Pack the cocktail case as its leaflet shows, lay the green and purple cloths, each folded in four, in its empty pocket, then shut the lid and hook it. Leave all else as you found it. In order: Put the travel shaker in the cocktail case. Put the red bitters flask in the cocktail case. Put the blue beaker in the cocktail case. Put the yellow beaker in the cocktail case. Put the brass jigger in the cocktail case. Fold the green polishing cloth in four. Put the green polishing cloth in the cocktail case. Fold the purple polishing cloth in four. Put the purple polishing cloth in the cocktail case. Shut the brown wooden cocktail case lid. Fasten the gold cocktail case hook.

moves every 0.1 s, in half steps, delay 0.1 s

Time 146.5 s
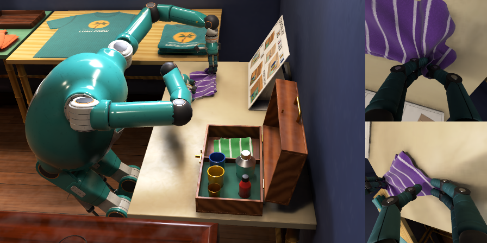C534 R495750663535581548453559435017t500483646i512517647m488516647e485704560 L523745712499600491487508599000t500505646i512496646m488493647e454681745

Ri500502501 Lt500518501i500483501m500485500
Lt500520501i500482501m500484500
R500504500 Lt500511501i500490501m500491500
Lt500503500m500497500
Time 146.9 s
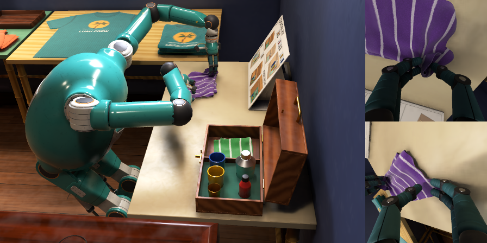C534 R495750663535581548453559435016t500483646i512516647m488516647e485704560 L523745712499600491487508599022t500520645i512481646m488481647e454681745

hold
R500506500 L500496500498502499500i500501500
L499486502494502498500i500501500
L492474504488504496500
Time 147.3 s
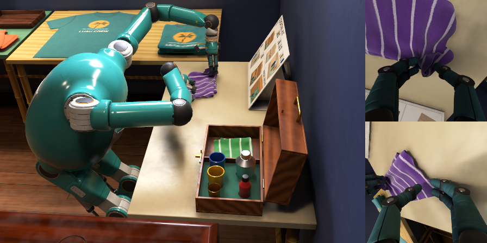C534 R495751663535581548453559435016t500483646i512516647m488516646e485704560 L523745712499600490488509599029t500524645i512478647m488477647e454681745

L485466504482508495500
Rm500505502 L468470500476508496500
L451484493473506496500
L436500487471506497500e428488516
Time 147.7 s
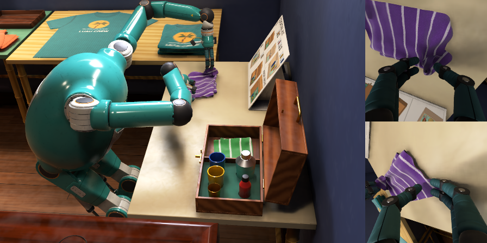C534 R495751663535581548453559435016t500483646i512516647m488516647e485704560 L518738712501597476493524597029t500524645i512478647m488478647e447679747

Ri500502501 L431512484471506497500
L440520485475504497500
L458530490484502499500
L476534493490500500500
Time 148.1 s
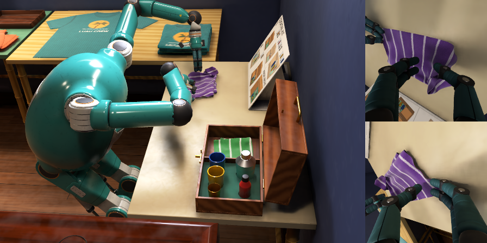C534 R495751663535581548453559435016t500483646i512516647m488516647e485704560 L504741709503591459497541591029t500524645i512478647m488478647e432676750

L491534496
L497530500
L500522500
L500514500
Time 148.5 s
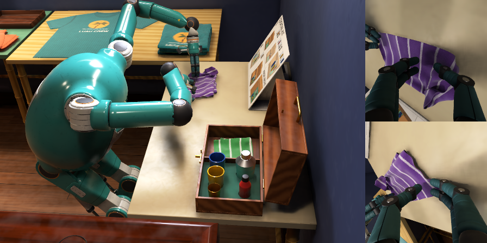C534 R495751663535581548453559435016t500483646i512516647m488516647e485704560 L502748708502590456496544590029t500524645i512478647m488478647e430676750

L500506500
Rm500505501
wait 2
Ri500503501
L500504500
Lt500502501
hold
L497504500
Rm500505502 L490504500
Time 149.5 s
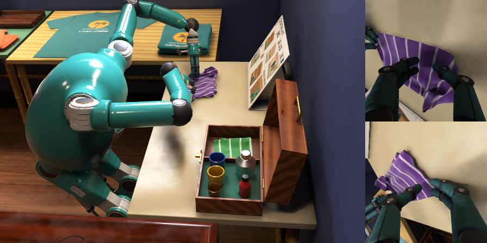C534 R495751663535581548453559435016t500483646i512516647m488516646e485704560 L502749708502590456496544590027t500522645i512478647m488478647e431676750

L479504502t500503501
L468504504t500504502
L459504506t500505502
L454504507
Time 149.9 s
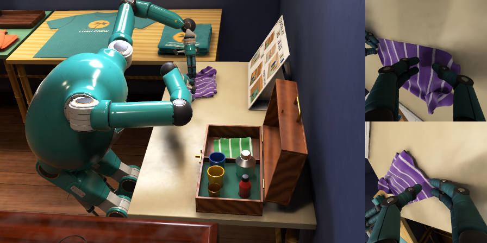C534 R495751663535581548453559435016t500483646i512516647m488516647e485704560 L498749708502590456497544590026t500521645i512478647m488478647e427675750

L452504506
L453504501t500506501
L453504497t500507501
L453504494
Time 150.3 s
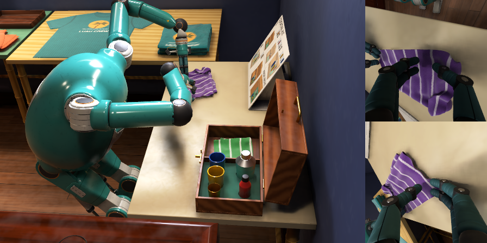C534 R495751663535581548453559435016t500483646i512516647m488516647e485704560 L488749709503590456497544590026t500521645i512478647m488478647e418672749

L454504492t500507502
L454504492
L461504493
L472504495
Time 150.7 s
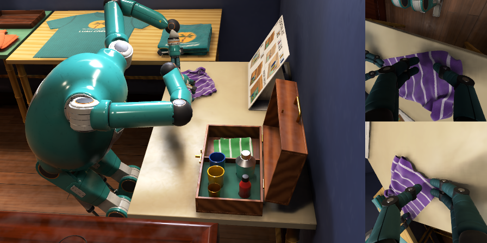C534 R495751663535581548453559435016t500483646i512516647m488516647e485704560 L479749708503590457497544590028t500523645i512478647m488478647e409670747

Ri500504500m500506501 L482506497
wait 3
Ri500503501
hold
Ri500503502 L491504496
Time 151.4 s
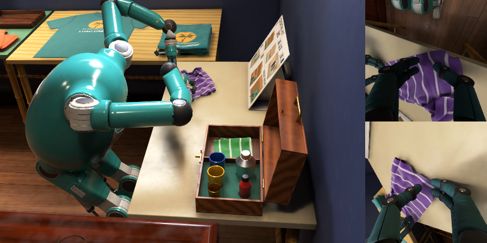C534 R495751663535581548453559435016t500483646i512516646m488516646e485704560 L476749708503590457497544590028t500523645i512478647m488478647e406669746

Rm500505502 L483504493
R500504500 L479504492t500506502
L476504493t500506502
Ri500503501m500505502 L479504492
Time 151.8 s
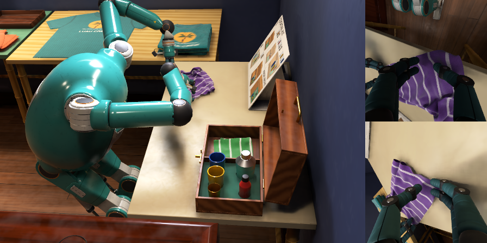C534 R495750663535581548453559435016t500483646i512516647m488516647e485704560 L472749706503590457497544590028t500523646i512478647m488478647e403668745

L483504493
L488506496
hold
hold
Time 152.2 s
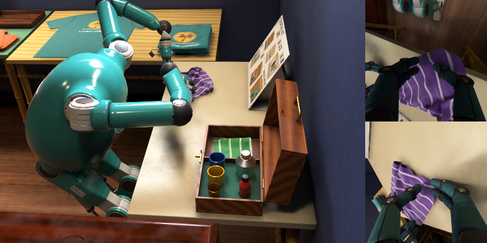C534 R495750663535581548453559435016t500483646i512516647m488516647e485704560 L470749705503590456497544590028t500523646i512478647m488478647e400667744

hold
Ri500502501 Lt500507501
L498504499
hold
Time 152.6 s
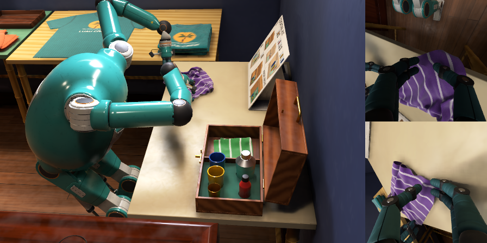C534 R495750663535581548453559435016t500483646i512516647m488516647e485704560 L470749705503590456497544590028t500523645i512478647m488478647e400667744

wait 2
L499504502
L505504503
Rm500504501 L512504504
Ri500502500 L518504505t500506502
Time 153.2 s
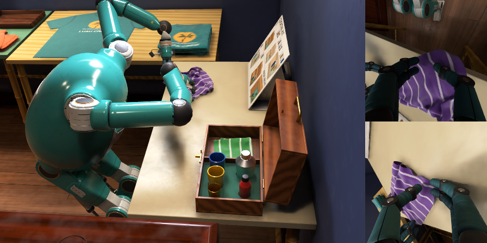C534 R495750663535581548453559435016t500483646i512516647m488516647e485704560 L470749705502590456496544590028t500523645i512478647m488478647e401667744

L524504507
L529504508
L531504507
L534504507
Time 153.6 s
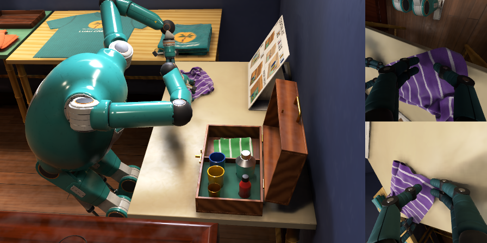C534 R495751663535581548453559435016t500483646i512516646m488516647e485704560 L474749706502590456496544590029t500523645i512478647m488478647e405668746

L534504507
L534504507
L531504507t500505501
L527504507
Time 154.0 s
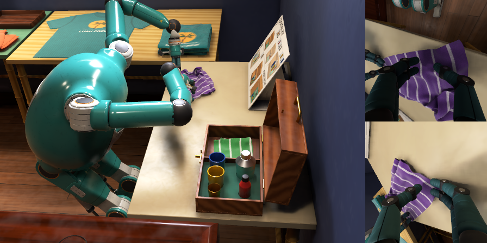C534 R495751663535581548453559435016t500483646i512516646m488516647e485704560 L481748707502590456496544590029t500524646i512478647m488478647e412669747

L521504505
L512504504t500504501
hold
hold
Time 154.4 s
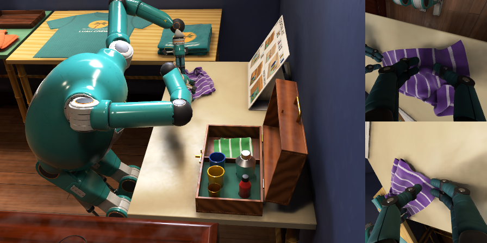C534 R495751663535581548453559435016t500483646i512516646m488516647e485704560 L485749708502590456496544590029t500524645i512478647m488478647e415669748

R502506501
hold
R500504500t500495500i500508501m500510502 L502502501
R502496501t500494500i500510501m500512501 L502496501500502500500
R500488503i500511501m500513501 L502488501t500503502
R500482503498502503500m500511501 L500480503503506500500t500502501
R500478503495506507500i500504500 L499476504505514496500t500498500
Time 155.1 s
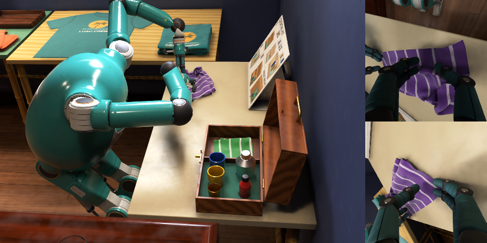C534 R495749663535581548453559435028t500478646i512523647m488523647e485704561 L485748709502590456497544590032t500526646i512478647m488478647e415669748

R501482506490510510500i500498500m500499500 L500484507509524494500t500497499
R500490507488512514500i500496500m500494499 L499492509512530494500t500497499
R501494508488512514500 L498498510512532494500
R501496508487514515500i500497499m500496499 L498500510513534495500
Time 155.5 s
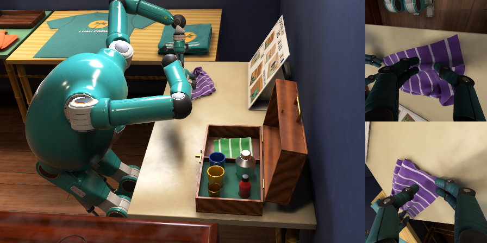C534 R495746664531586541444551435032t500477646i512525647m488527647e484700565 L485744710499592462513538592029t500524646i512478647m488478647e415669748

R500496507487514515500 L498500510513534495500e509506504
R500498507487514515500 L498500510513534492500e505508503
R501498508487514515500m500499500 L498498510513534492500
R501498508487514515500 L496500509513534495500
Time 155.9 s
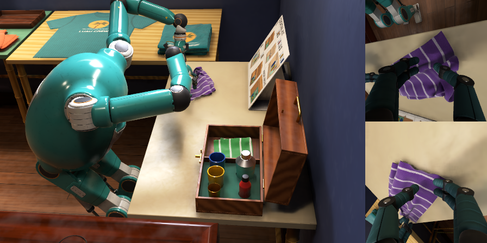C534 R495745665525592529433538437028t500477646i512522646m488523647e483697573 L485744713495596472538528588029t500524646i512478647m488478647e417670748

R501496508488514514500 L497500508513534495500
R501496508488514514500 L498500510513534492500
R501496508487514515500 L496500512513534492500
R503496507485514514500 L496498509512534494500
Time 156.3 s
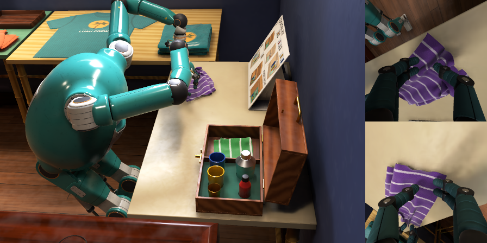C534 R495745667517597518423524441028t500477646i512522646m488522647e481695581 L484744715495598482560517578029t500524646i512478647m488478647e418670748

R503498507485514514500 L496500509512534494500
R501498508488514514500 L496500509515534493500e494504501
R500498507488512514500 L496500509515532493500
R501498506489512512500 L497500508512528494500
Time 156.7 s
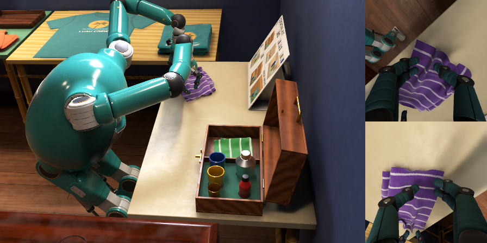C534 R496744668507599507415510448028t500477646i512522646m488522647e478693590 L483744717497600493579507561029t500524646i512478647m488478647e417669748

R501498506492510509500 L497500508508522496500
R500500503495506507500 L499500504504514498500
hold
L500500500
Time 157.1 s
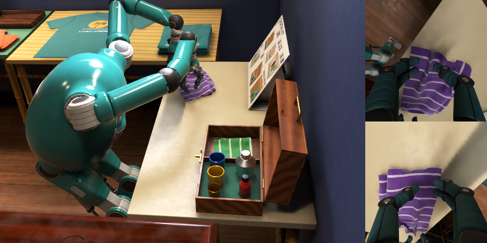C534 R496744669501600501411501454028t500477646i512522646m488522647e474692597 L483744719500600500588500548029t500524646i512478647m488478647e415669748

L500500500500500500500
hold
R500502500t500501499 L498502499500502500500t500498500
R501510498498504499500t500505499i500498500m500497500 L495508497500506500500t500495498i500503499m500503499
R501518498498508499500t500501500i500501500m500499500 L491514496500510500500t500499500i500501500m500501500
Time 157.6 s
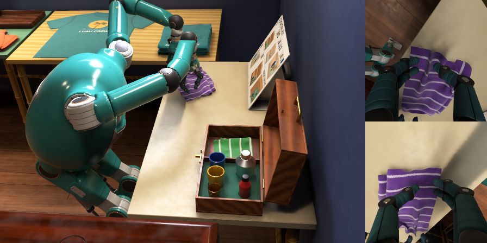C534 R496744669500600501411500454028t500477646i512522646m488522647e474692597 L483744719500600500589500547028t500523646i512478647m488478647e415669748

R501528498500512500500t500503499i500498499m500498499 L489524495501514498500t500497499i500503499m500502499
R502534497500514500500t500499500i500499500m500499500 L487530494501516498500t500501501i500500501m500501501
R503530495500510500500m500500501 L491526496500514500500
R501522498500506500500i500500501m500500501 L496520499
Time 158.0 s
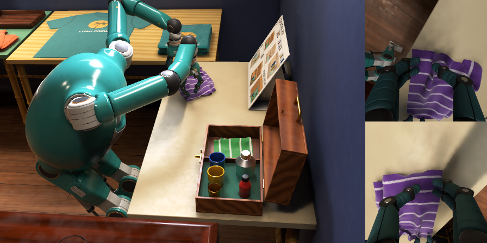C534 R496750668500600500408500461023t500480645i512520646m488520646e475695596 L480749718501600500593499538023t500520645i512480646m488479646e415669748

R500514500 L498512499500504500500
R499508502 L500508500
R500508500m500501500 L500506500i500499500m500499500
hold
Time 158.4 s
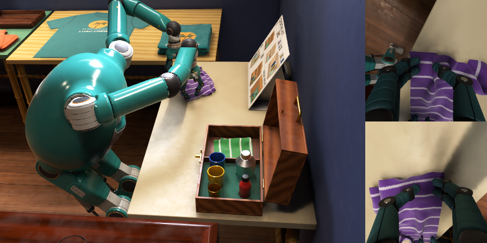C534 R496752668500600500407500464024t500479645i512520646m488520647e475697596 L480751718501600500594499534024t500522646i512480647m488481647e415669748

Lm500498500
Ri500501501
Rt500499501i500502501m500502501 Lt500500499
hold
Lm500498501
R502506501m500502501 Li500498501
Rt500504500i500496500m500496500 Lt500497501i500503501m500503501
R500506500t500505500 Li500504501
Rt500505500i500495500m500495500 Lt500496500i500504500m500504500
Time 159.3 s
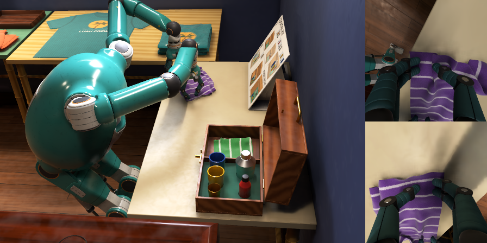C534 R496752668500600500407500464024t500479645i512520646m488520646e475697596 L480751718500600500594499534024t500521645i512480646m488481646e415669748

Rt500505500i500496500m500496500 Lt500495500i500505500m500505500
Rt500505500i500496500m500496500 Lt500495500i500505500m500505500
Rt500505500i500496500m500496500 L502504501t500495500m500504500
Rt500504500i500496500m500496500 Lt500495500i500504500m500504500
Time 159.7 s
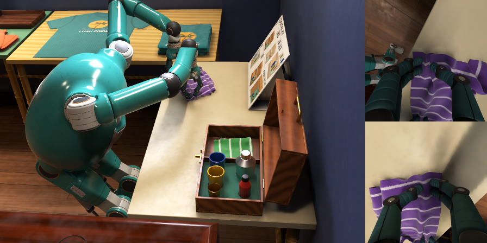C534 R496752668500600500407500464011t500486645i512514646m488514646e475697596 L480751718500600500594499534012t500516645i512486646m488486646e415669748

Rt500504500i500496500m500496500 Lt500495500i500504500m500504500
Rt500505500i500496500m500496500 Lt500495500i500504500m500504500
R500506500t500500499i500495500m500496500 Lt500495500i500504500m500504500
R500506500i500499500m500496501 Lt500496500i500504500m500504500
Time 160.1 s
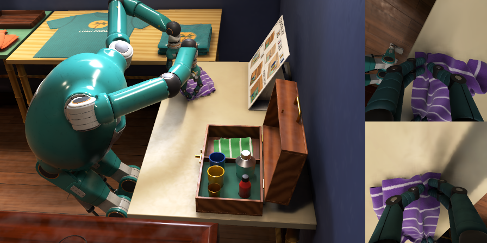C534 R496752668500600500407500464005t500489646i512512647m488510646e475697596 L480751718501600500594499534002t500510645i512491646m488491646e415669748

Rt500500499m500495500 Lt500495500i500504500m500504500
Rt500501500m500495500 L500506500t500500499i500505500m500505500
Rt500500501m500494500 Li500506500m500506500
Rm500495500 L502506501t500500499i500506499m500501499
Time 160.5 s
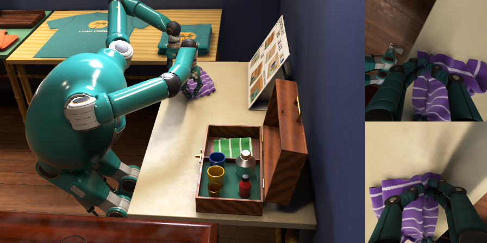C534 R496752668500600500407500464004t500487646i512511647m488505647e475697596 L480751718501600500594499534000t500509646i512494647m488493647e415669748

Rt500506497i500495498m500496498 Lt500492497i500504498m500504498
Rt500516492i500487495m500490494 L503504502t500482492i500510494m500511494
Rt500524487i500481491m500484490 Lt500475486i500517490m500518491
Rt500524487i500479491m500483491 Lt500475485i500518490m500519490
